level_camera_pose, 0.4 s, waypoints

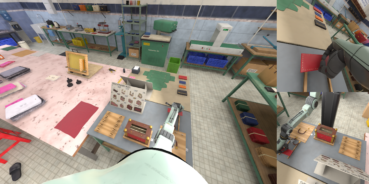R 412 890 559, 1 100 0, 77 -1 64, 0, tips 22 43 128, 25 65 131, 8 53 77, -14 50 68. Base. Head 23 46. Camera 940, 0 72 70, 100 0 0
R603723390501600500577499564000t500500500i500500500m500500500r500500500 B500500500 E500500

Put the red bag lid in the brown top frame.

R588713385501600500577500564000t500506498i501494497
